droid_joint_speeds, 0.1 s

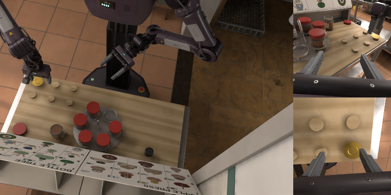R joints 86 69 -121 117 -60 -16 132, 345 -303 957, 0 0 -100, 2 -100 0, 73. L joints 21 46 -119 123 65 -13 -165, 251 -4 1011, 71 -61 -34, -65 -76 0, 79. Torso joints 901. Base. Camera 948 139 2227, -44 4 -90, -16 98 13

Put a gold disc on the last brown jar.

[-0.08, 0.22, -0.04, -0.11, 0.14, 0.03, -0.24, 0.33, 0.01, 0.01, 0.00, 0.00, -0.01, 0.00, 0.01, 0.28, 0.000, 0.000, 0.000, 0.00]
